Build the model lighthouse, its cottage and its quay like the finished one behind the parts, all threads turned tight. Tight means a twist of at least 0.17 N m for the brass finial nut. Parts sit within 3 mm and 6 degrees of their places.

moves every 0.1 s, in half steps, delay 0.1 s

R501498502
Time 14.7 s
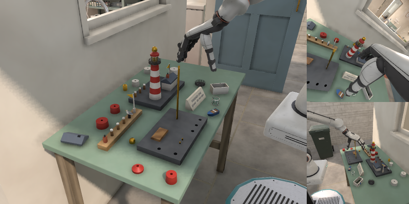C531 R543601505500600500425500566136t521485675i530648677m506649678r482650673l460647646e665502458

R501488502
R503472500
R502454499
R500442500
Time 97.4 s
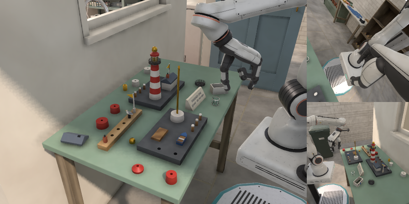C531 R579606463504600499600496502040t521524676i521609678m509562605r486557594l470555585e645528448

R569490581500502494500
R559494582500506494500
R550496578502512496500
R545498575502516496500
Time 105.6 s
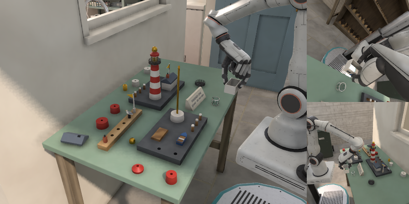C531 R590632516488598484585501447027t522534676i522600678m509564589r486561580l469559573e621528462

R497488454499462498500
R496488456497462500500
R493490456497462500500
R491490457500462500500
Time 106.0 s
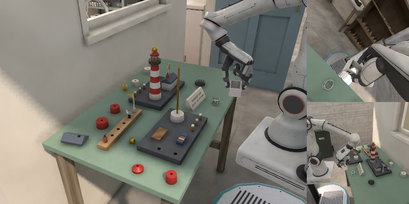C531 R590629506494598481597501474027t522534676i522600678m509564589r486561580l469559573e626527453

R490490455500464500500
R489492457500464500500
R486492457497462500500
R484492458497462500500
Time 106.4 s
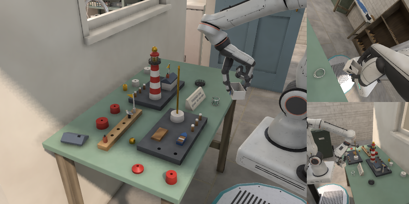C531 R588627497500598480600501502027t522534676i522600678m509564589r486561580l469559573e633526447

R481494458498464501500
R480496459498464501500
R478496460498464501500
R476496460498464501500
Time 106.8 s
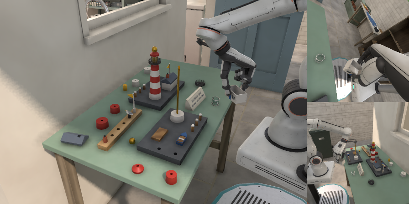C531 R584626487506598481595500531027t522534676i522600678m509564589r486561580l469559573e639527446

R474496462498462501500
R473498463498462501500
R471500464498462501500
R468500464497462500500
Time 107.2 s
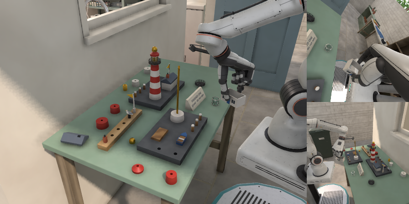C531 R578626479511598483582500557027t522534676i522600678m509564589r486561580l469559573e642527447

R467500465497464500500
R467500468498464501500
R467500468498462501500
R465500469498462501500
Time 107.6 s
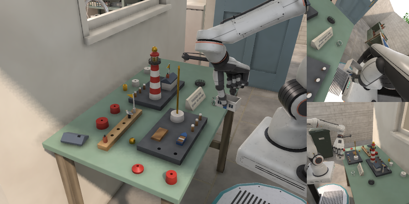C531 R571626471516598487563500578027t522534676i522600678m509564589r486561580l469559572e641527450

R462502472497462503500
R462502475497464503500
R460502476498464501500
R459502478498462501500
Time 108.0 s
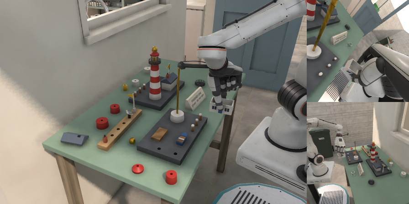C531 R564626465520598492538500592027t522534676i522600678m509564589r486561580l469559572e639527451

R460504479497462503500
R460504482498464504500
R459504483500462503500
R458504486498462501500
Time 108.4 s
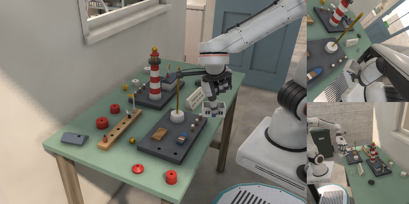C531 R555627460521598498510500599027t522534676i522600678m509564589r486561580l469559572e636527451

R457504487497462503500
R457504490497464503500
R458506492500464503500
R457506493500462503500
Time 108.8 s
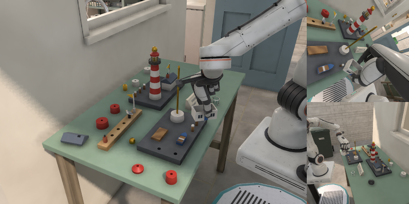C531 R545628457522598503482501598027t522534676i522600678m509564589r486561580l469559573e634527451

R457506493497462503500
R456506496497462503500
R456506499500462503500
R456506499500462503500t500513497
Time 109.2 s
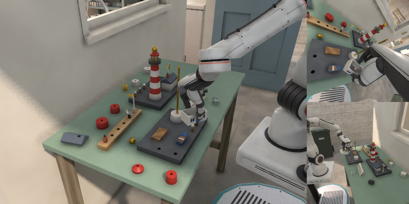C531 R535630455520598509454501589027t522534676i522600678m509564589r486561580l469559572e633526451

R456508499498464504500
R455508500497464503500
R449510500497462503500
R441514499498462504500
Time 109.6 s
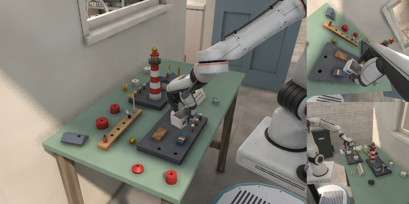C531 R525632455517598514431502572027t521534676i522600678m509564589r486561580l469559572e632526450

R431520500498466504500
R422530499500472503500
R433538500500482503500
R459540502
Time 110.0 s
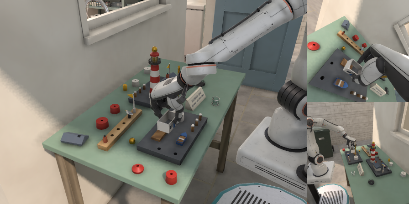C531 R510637454513598518415502552027t521534676i522600678m509564589r486561580l469559572e623527448

R483528505
R495514504
hold
hold
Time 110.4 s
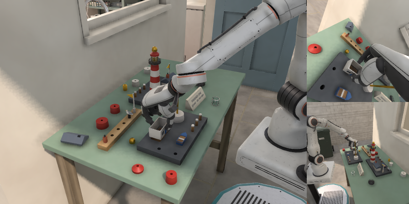C531 R503643454512598518413502549027t521534676i522600678m509564589r486561580l469559572e615528447

hold
R501498502498500501500
hold
hold
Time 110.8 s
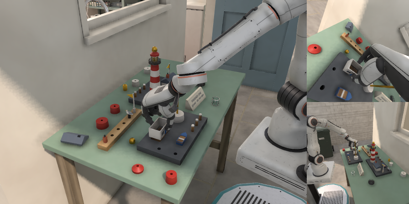C531 R503643454511598517413501549027t521534676i522600678m509564589r486561580l469559572e616528447

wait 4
R503498503
R504498505
R503498503
hold
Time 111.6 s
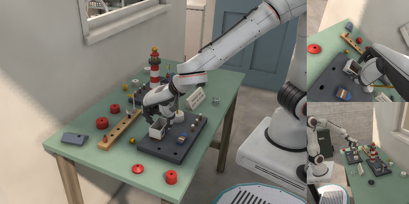C531 R504643455511598517413501549027t521534676i522600678m509564589r486561580l469559572e616527447

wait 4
R501500502
R501504502500502503500
R503508500
R503510500
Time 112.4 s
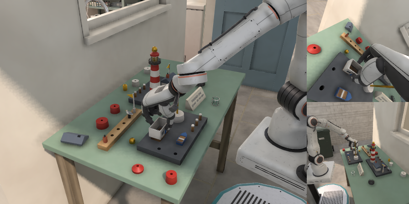C531 R503644455510598517413500550027t521534676i522600678m509564589r486561580l469559572e616527447

R501510502
R501510502t502514497
R503508500
R503508500
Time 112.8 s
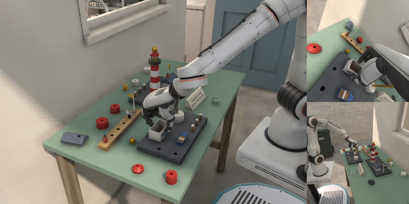C531 R503646455510598517414500550027t521534676i522600678m509564589r486561580l469559572e614528447

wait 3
R501500502t501509498i501491498
Rt500503500i500497500
Rt500499500i500501500
Rt500499500i500502500
Rt500498500i500502500
Rt500498500i500502500
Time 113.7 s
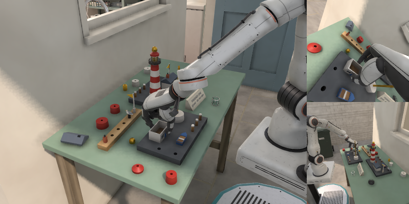C531 R504648454510598517414500550030t522532676i522602678m509564589r486561580l469559572e614528447

Rt500494500i500505500m500499503r500499502l500499502
Rt500494500m500498509r500497505l501497504
Ri500504500m500497511r500495506l501497508
Rm499499510r500498508l501499505
